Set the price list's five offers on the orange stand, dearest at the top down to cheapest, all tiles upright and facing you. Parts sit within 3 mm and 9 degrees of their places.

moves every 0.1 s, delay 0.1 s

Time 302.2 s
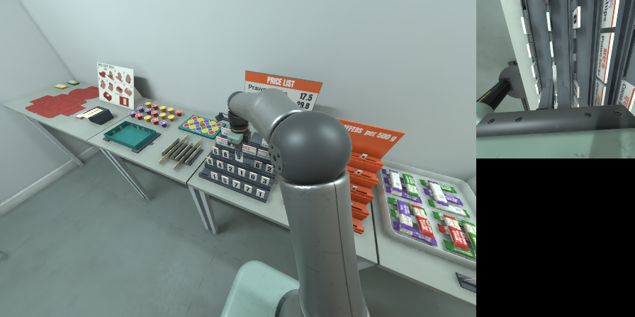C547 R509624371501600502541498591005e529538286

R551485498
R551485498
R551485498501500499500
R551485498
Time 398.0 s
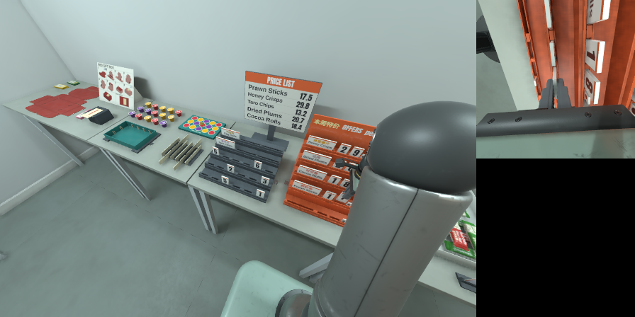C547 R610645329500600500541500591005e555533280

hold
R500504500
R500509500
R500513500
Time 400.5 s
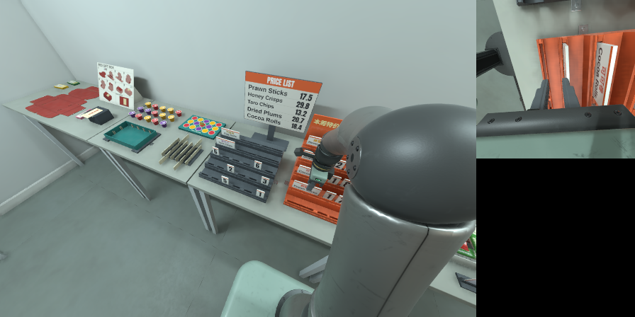C547 R570641339501600500541500591022e540529272

R450505513
R450505513
R450506513e479506506
R450506513e477508507
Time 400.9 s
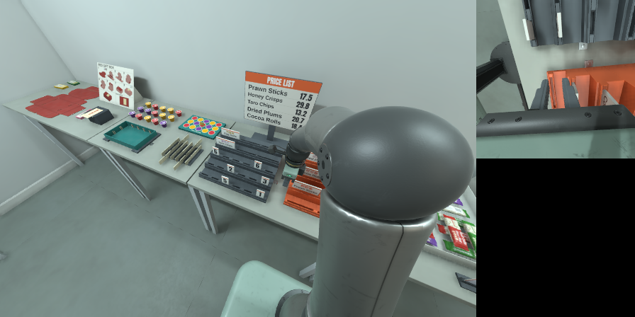C547 R547643345501600500541500591022e532531274

R450505514e479508507
R451505513e479509508
R451505513
R450506513
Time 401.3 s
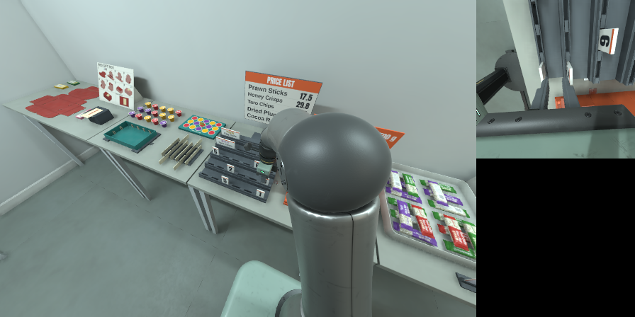C547 R525645351501600500541500591022e522535277

R450506513
R450507513
R451510513e474517510
R452514513e473520511
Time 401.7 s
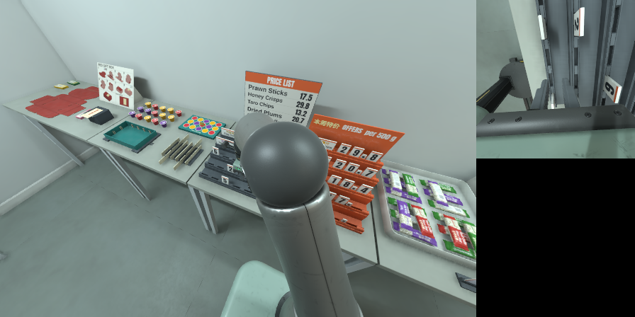C547 R500649357500600500542500591022e512542282

R460519511e477520512
R472523508
R484522505
R494518502
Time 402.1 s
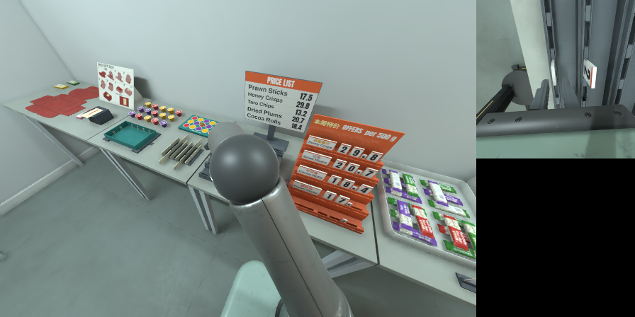C547 R488657360501600500541500591022e503550287

R500511500
hold
hold
hold
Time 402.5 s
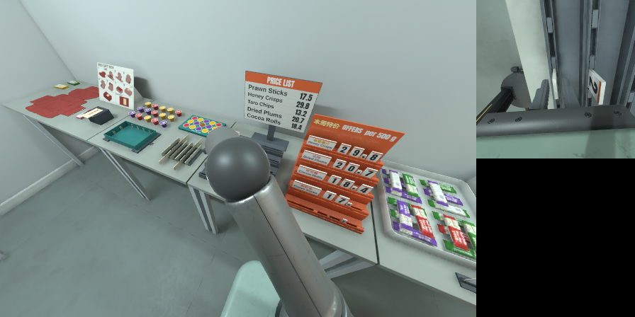C547 R487661361500600500541500591022e503551288

R500500500500499500478
hold
hold
hold
R500495500
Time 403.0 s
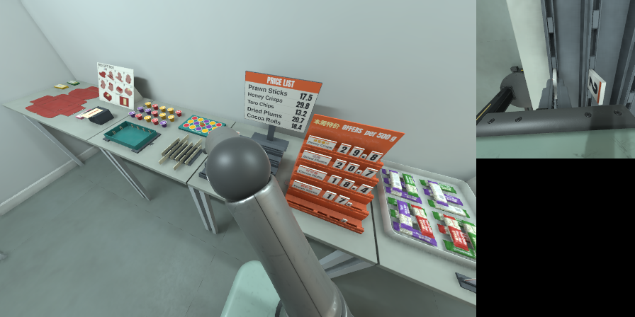C547 R487661361500600500541500591005e503551288

R500485500
R504474499
R512466497
R525469493e516481484
